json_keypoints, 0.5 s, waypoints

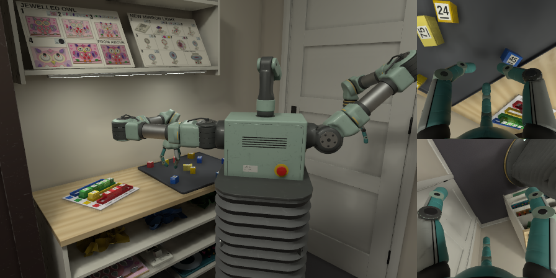R 347 -362 238, 0 0 -100, 0 100 0, 142, tips 0 -82 147, 71 41 147, -71 41 147. L 321 457 81, 0 1 -100, -74 -67 0, 45, tips 0 30 146, 27 -16 147, -26 -15 147. Base. Camera -1050 -6 584, 95 19 -25, 20 -98 -1
{"right": {"points": [347.5, -362.4, 357.7, 347.2, -443.4, 237.7, 347.1, -281.3, 237.7], "thumb": [0.0, -81.8, 146.7], "index": [70.7, 40.8, 146.7], "middle": [-70.7, 40.8, 146.7]}, "left": {"points": [321.3, 456.0, 201.4, 297.1, 435.1, 81.2, 345.2, 478.8, 81.5], "thumb": [0.0, 30.4, 146.1], "index": [26.5, -15.6, 146.5], "middle": [-26.4, -15.3, 146.7]}, "base": [0.0, 0.0, 0.000]}

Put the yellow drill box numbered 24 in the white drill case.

{"right": {"points": [347.1, -363.0, 357.7, 347.0, -443.9, 237.6, 346.9, -281.8, 237.8]}, "left": {"points": [406.4, 377.9, 184.4, 373.9, 374.1, 64.5, 438.5, 382.1, 64.4], "thumb": [0.0, 29.9, 146.1], "index": [26.6, -15.9, 146.6], "middle": [-26.4, -15.1, 146.6]}}
